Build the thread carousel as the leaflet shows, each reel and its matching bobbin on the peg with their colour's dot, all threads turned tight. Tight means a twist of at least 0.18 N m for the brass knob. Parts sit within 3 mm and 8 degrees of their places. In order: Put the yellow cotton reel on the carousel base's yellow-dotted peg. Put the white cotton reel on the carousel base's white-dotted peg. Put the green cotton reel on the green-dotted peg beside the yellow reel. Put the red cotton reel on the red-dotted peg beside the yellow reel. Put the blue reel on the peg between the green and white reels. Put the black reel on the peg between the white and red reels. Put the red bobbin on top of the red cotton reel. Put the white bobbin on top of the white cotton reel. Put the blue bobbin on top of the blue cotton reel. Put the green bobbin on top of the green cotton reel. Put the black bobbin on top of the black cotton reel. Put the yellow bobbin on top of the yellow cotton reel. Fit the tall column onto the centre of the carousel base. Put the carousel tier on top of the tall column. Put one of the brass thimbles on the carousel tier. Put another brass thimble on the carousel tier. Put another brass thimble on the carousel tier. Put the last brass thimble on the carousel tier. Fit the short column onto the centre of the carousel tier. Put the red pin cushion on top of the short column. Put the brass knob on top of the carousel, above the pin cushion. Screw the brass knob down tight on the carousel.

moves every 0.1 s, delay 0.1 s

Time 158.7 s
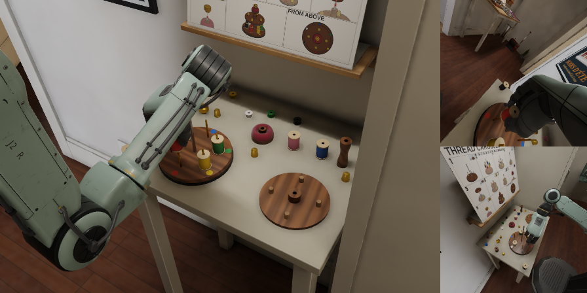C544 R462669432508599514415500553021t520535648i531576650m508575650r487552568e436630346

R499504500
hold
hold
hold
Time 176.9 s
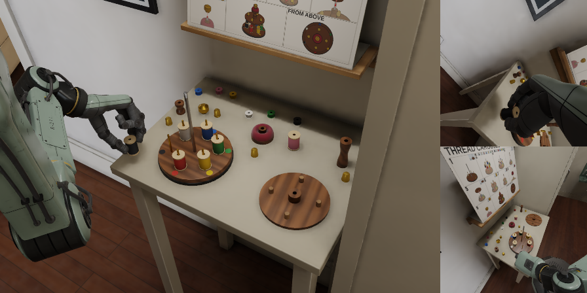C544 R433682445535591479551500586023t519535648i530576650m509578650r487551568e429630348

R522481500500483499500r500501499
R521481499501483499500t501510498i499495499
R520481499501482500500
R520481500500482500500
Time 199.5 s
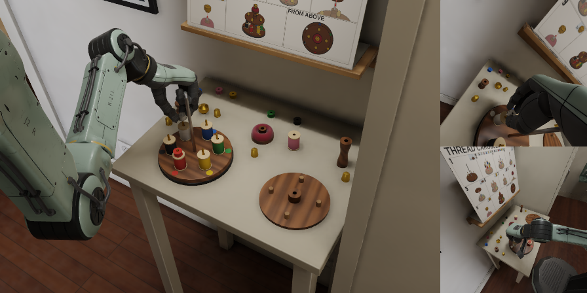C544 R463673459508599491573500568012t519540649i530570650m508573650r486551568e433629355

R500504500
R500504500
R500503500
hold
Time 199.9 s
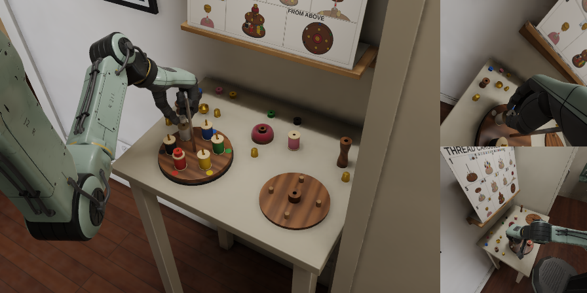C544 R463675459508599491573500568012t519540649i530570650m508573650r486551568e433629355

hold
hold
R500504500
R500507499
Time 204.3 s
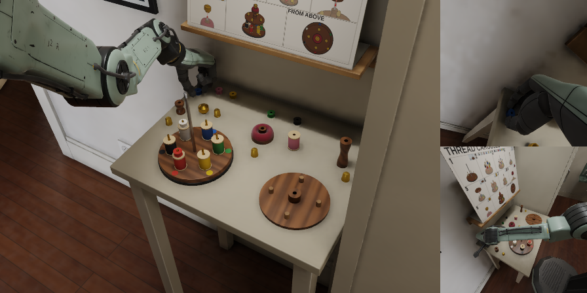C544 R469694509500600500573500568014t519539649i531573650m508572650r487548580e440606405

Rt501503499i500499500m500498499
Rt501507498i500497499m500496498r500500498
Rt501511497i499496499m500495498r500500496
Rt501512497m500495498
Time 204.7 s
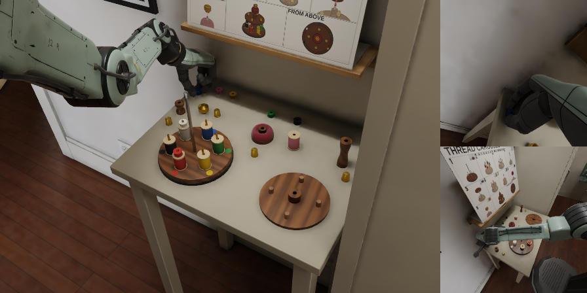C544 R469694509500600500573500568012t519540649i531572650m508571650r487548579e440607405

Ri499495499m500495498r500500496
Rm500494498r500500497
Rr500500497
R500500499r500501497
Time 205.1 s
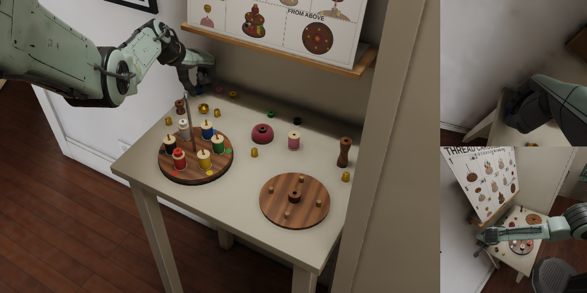C544 R469694509500600500573500568011t520541649i531572650m508571650r487548574e440607405

R500494499500499500500
R500487499500497500500r500501497
R501484494500494500500
R501487486500490500500r500501497
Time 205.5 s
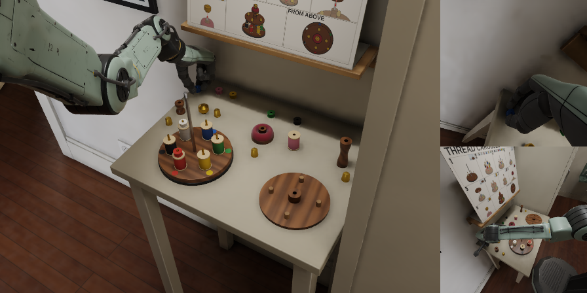C544 R469690509500600500571500570011t520541649i531572650m509571650r487549571e440609403

R502490478500486501500
R504491473500483501500
R506492471500482500500r500502499
R506492472500483500500
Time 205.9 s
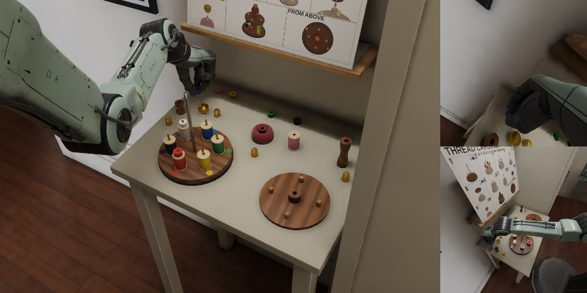C544 R470686498500600500554500584011t520541649i531572650m509571650r487550568e441618389

R506491473500483500500
R507490473500482501500
R508489472499482501500
R509488473499482500500
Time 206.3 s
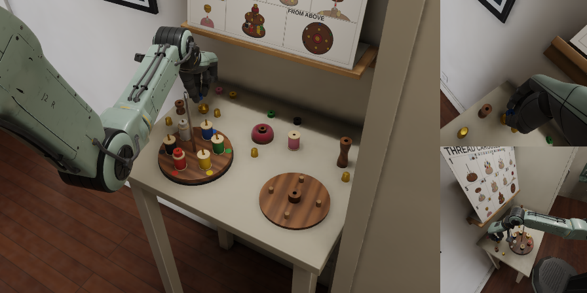C544 R472681486500600501529499596011t520541649i531572650m509571650r487552568e442624375

R508488474500483500500
R508488474500483501500
R508487473499482501500
R507487473499482500500
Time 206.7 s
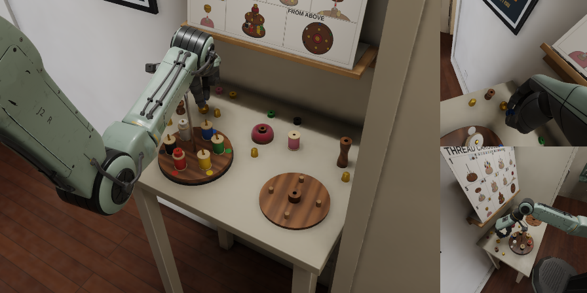C544 R475675474500600501503499600011t520541649i531572650m509571650r487552568e443626366

R506487474499483500500
R506488474499483501500
R505491477499485501500
R504495481499488500500
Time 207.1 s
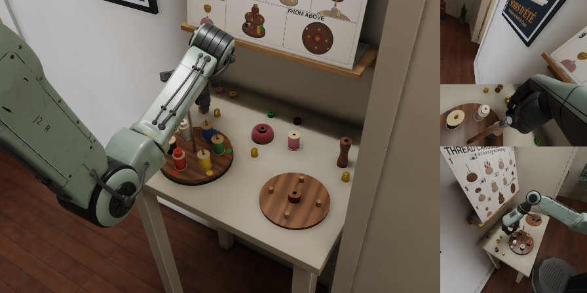C544 R477670462500600501477499597011t520541649i531572650m509571650r487552568e444627362

R503500487499491500500
R502504493499494501500
R501505498
R501504500
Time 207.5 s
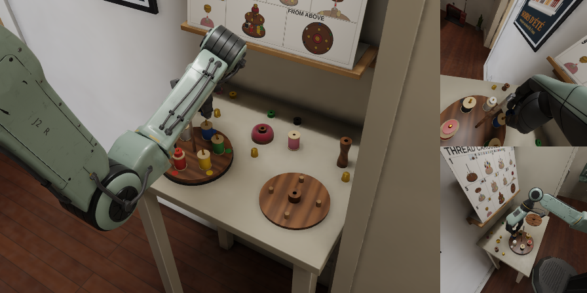C544 R478670457500600501465499594011t520541649i531572650m509571650r487552568e445627360

R500502500499500500500
hold
hold
R500504499
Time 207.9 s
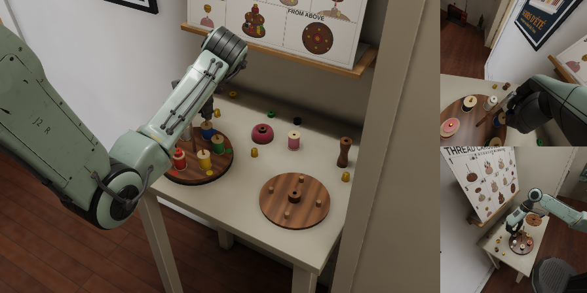C544 R478671457500600500465500594011t520541649i531572650m509571650r487552568e446627361

R500507499
R500507499
R500505500
R500505500
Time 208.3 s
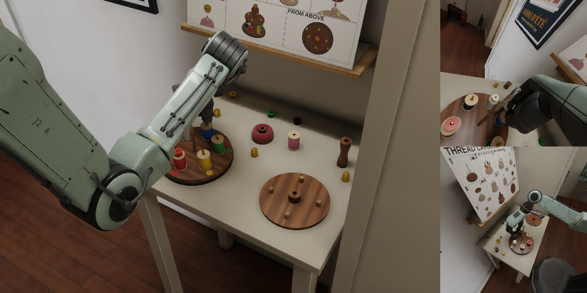C544 R478674457500600500465500594011t520541649i531572650m509571650r487552568e446627360

R500504500
R500503500
hold
hold
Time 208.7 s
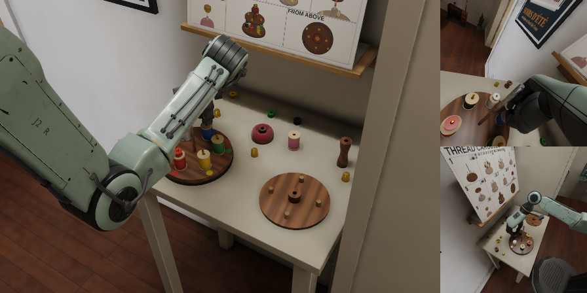C544 R478675457500600500465500594011t520541649i531572650m509571650r487552568e445627360

hold
R500504500
R500507500
R500507500
R500505500t500508498i500496499m499496498
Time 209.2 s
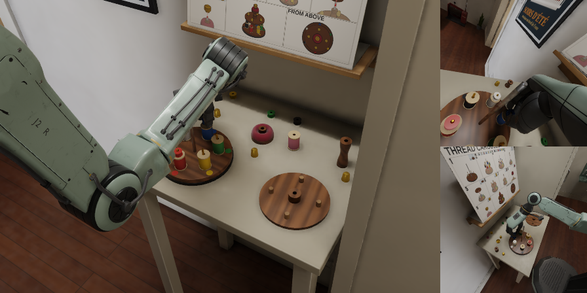C544 R478677457500600500465500594011t520541649i531572650m509571650r487552568e445627360

Rt500503499i500499499m500499499
R500501500t500499500i500501500m500501500
hold
Rt500499500i500501500m500501500
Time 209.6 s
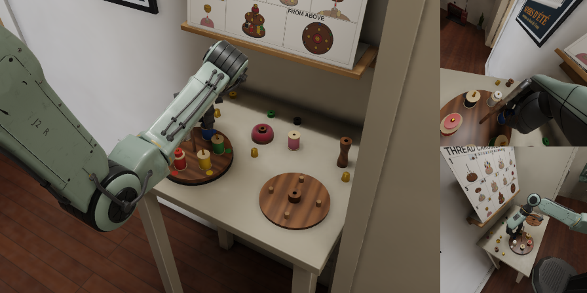C544 R478678457500600500465500594013t519540649i531573650m508572650r487552568e445627360

Rt500499500i500501500m500501500
Rt500497500i500503500m500503500
Rt500494500i500506500m500507500r500499503
Rt500495500m500506500r500499506
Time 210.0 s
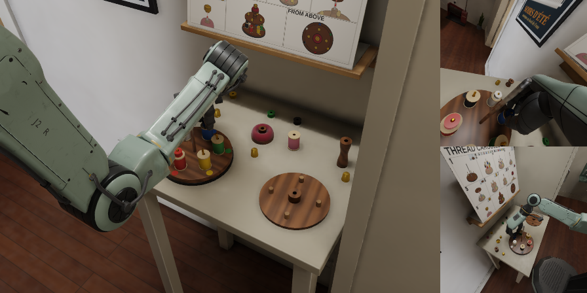C544 R478678457500600500465500594017t519538649i531574650m508573650r487552568e445627360

Rt500498500i500502500m500503500r500499506
Rt500501500i500499500m500499500r500499506
R500495500500501500500t500498500i500501500m500502500r500498505
R501488500t500494500i500506500m500506500r500498505
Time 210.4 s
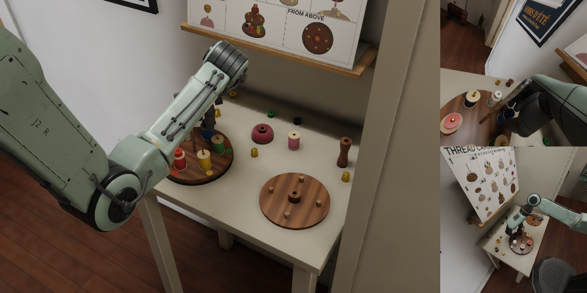C544 R478678457500600500465500594025t519534649i531578650m508578650r487551574e445627360

R504488501500504500500t500491500i500509500m500509500
R508492503500508500500
R512499506500512500500i500504500r500500501
R517505509500514500500
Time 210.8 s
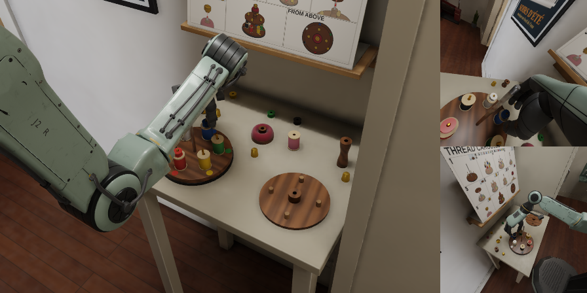C544 R480674458500600500472500596040t519526649i531586650m509586650r487549579e445627360

R519508510500516500500
R519509510500517499500
R519509511500517499500
R519509511501517499500
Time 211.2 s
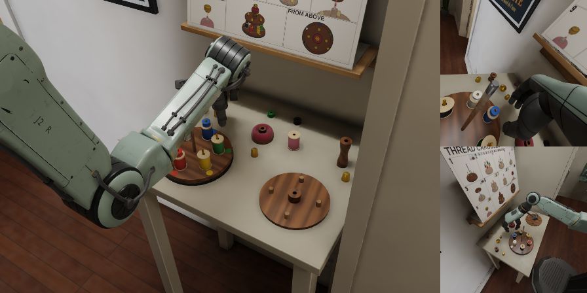C544 R488677462499600500495500600043t519525649i531587650m509587650r487549580e446627362

R519508512501517499500
R519507512500517499500
R520507513500517499500
R520507513501517499500
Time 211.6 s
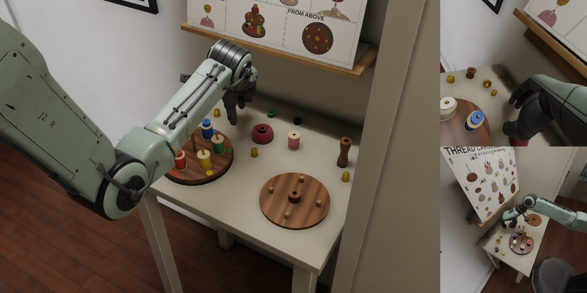C544 R497681467500600500521501598043t519525649i531587650m509587650r487549580e448626365

R519506513501517499500
R519507512500517500500
R519506513500517500500
R519507513500517499500
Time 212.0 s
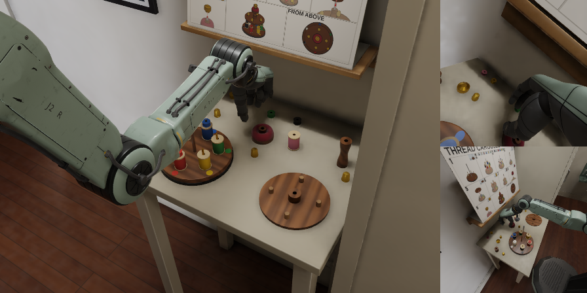C544 R506684472499600500546500589043t519525649i531587650m509587650r487549580e451624371

R518507512500517499500
R517507511500516499500
R514505509500512499500
R510504506500509499500
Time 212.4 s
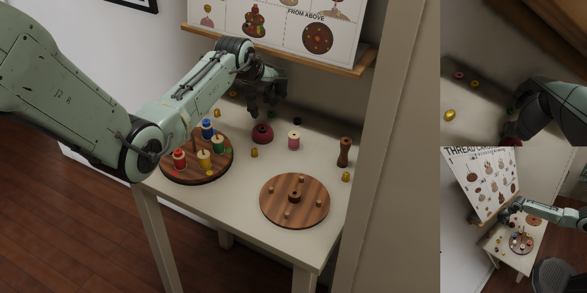C544 R514687477499600500567501574043t519525649i531587650m509587650r487549580e454620378

R506502503
hold
hold
hold
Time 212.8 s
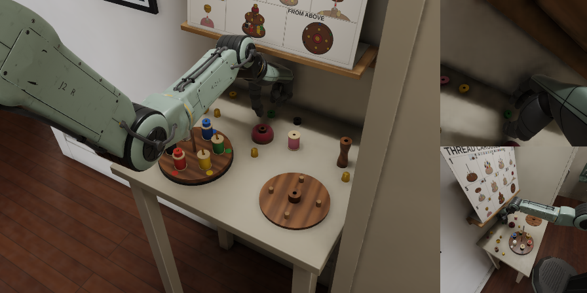C544 R517688479500600500573500568043t519525649i531587650m509587650r487549580e456619381

R500507500500501500500
R500513500
R500513499
R500510499
